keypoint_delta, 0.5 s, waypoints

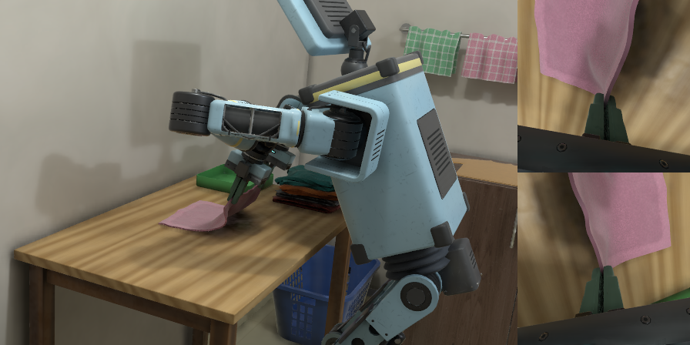R 49 557 1958, -35 94 0, -86 -32 39, 3. L -23 559 1795, -34 94 3, 87 33 -38, 3. Base. Camera 1461, 2 26 97, 100 -8 0

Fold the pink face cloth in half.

R452485523536505483543514480 L451483520539507485545516482 B500500500
